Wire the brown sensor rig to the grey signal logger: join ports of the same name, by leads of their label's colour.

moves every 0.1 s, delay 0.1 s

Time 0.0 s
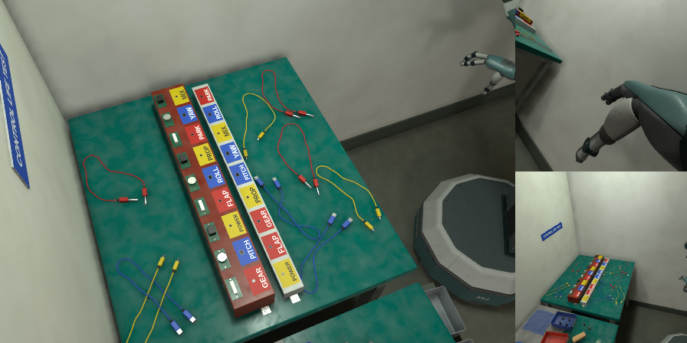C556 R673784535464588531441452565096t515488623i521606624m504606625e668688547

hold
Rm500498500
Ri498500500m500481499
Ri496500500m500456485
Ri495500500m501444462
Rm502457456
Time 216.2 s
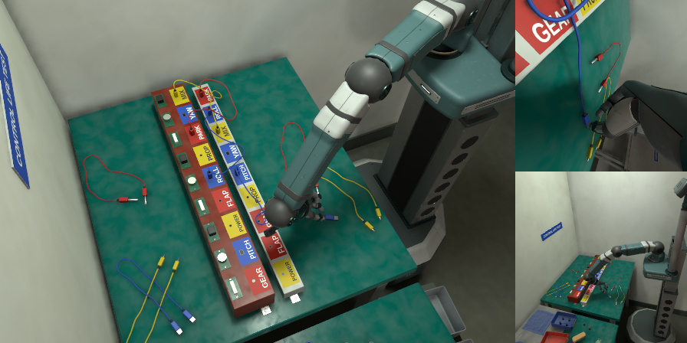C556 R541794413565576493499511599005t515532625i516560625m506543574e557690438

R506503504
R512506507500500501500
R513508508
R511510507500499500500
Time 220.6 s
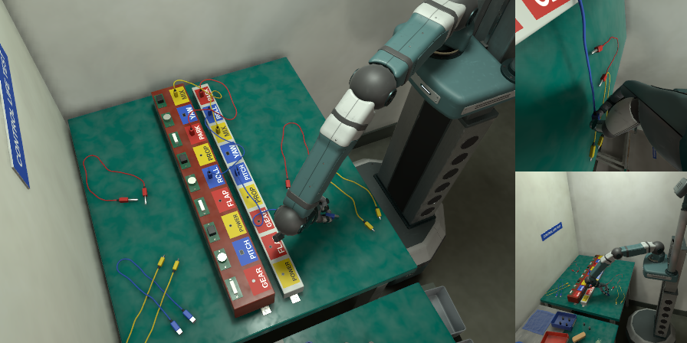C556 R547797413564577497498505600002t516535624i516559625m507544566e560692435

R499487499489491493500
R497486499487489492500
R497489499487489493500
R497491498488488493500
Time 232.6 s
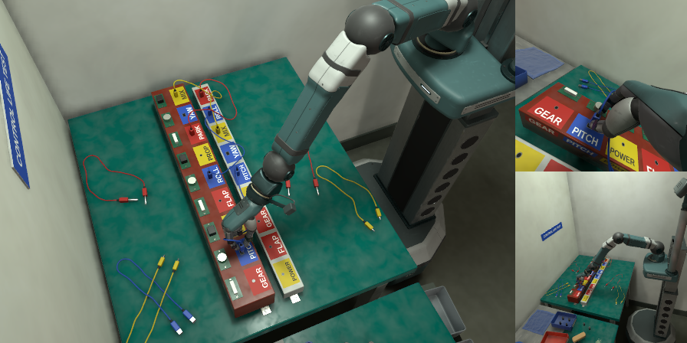C556 R487778381505596471407494465002t515535624i516558625m507545565e554664447

R501501498509488506500
R501501498508489506500
R500502498505493504500
R500503499
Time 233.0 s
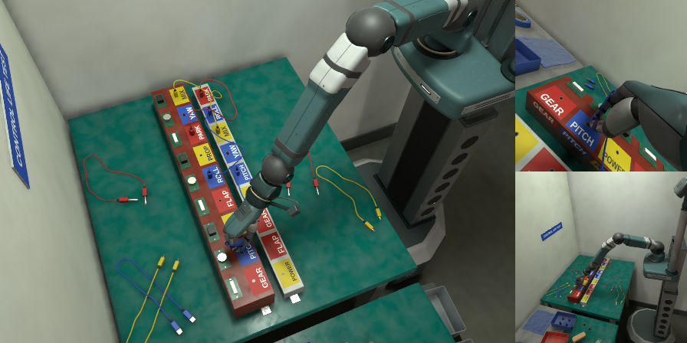C556 R487779381499599486417491445002t515535624i516558625m507545565e554664446

R502502499500500500500
R503501499
R501500497500500500500
R499500496
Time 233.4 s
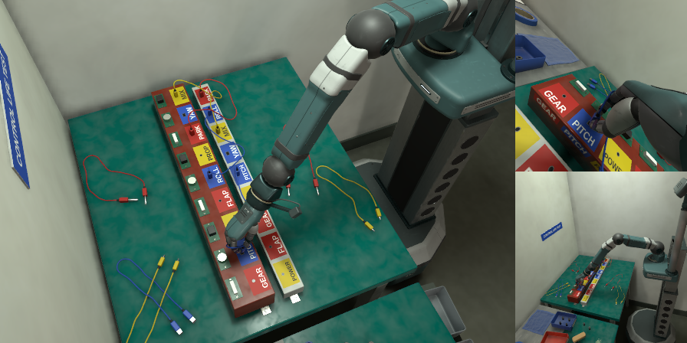C556 R488780380499599487418491443002t515535624i516558625m507545565e554665446

R500501497499501499500
R502501499497503498500
R501501500495507497500
R499501501493509496500
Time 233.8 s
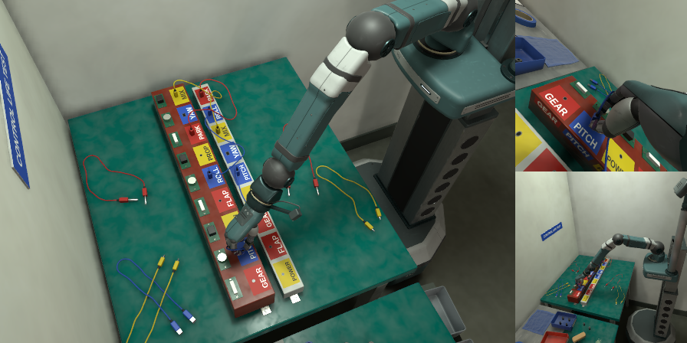C556 R488780379500599485417492445002t515535624i516558625m507545565e554666445

R499502502493508497500
R500502503495506497500
R499502503497504498500
R499503504499502499500
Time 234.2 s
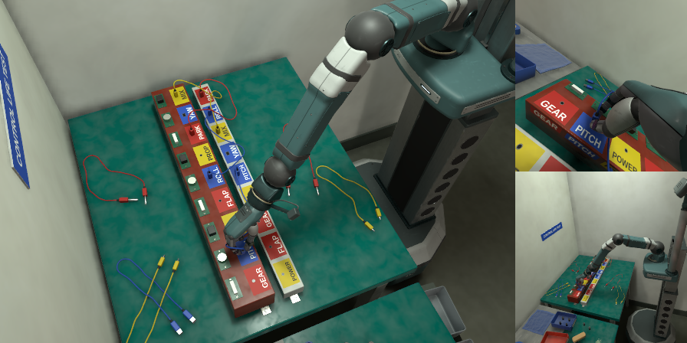C556 R488781379502597477411491455002t515535624i516558625m507545565e554666446

R499503504499501500500
R499502504499501500500t500507498i501492497m500500499
Rt500508498i501491497
R500502501t500510497i501490497m500500498
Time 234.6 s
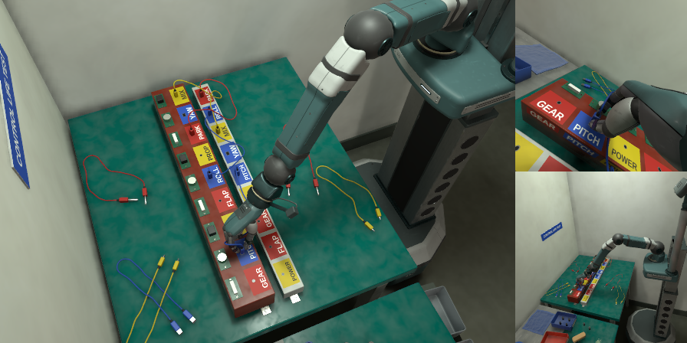C556 R487781381502597474409491459002t516535624i516558625m507545565e553666446

Rt500511497i501489497
Rt501512496i502488496
Rt500513496i502487495
R500503501t501518494i503482493
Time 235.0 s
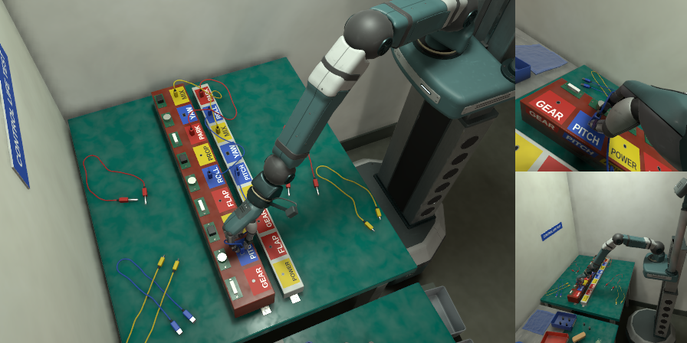C556 R487781381502597474409491459001t516535624i516557625m507545563e553666446

R500505501t502525490i504476489
R500507501i505476489
R500509500
R500510500
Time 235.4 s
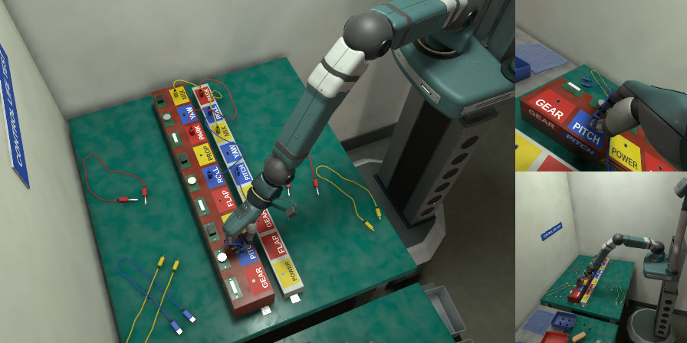C556 R487782381502596474409491459000t516536624i516557625m507545563e553667446

R499509500
R498508500501500499500
R500507499
R501507499
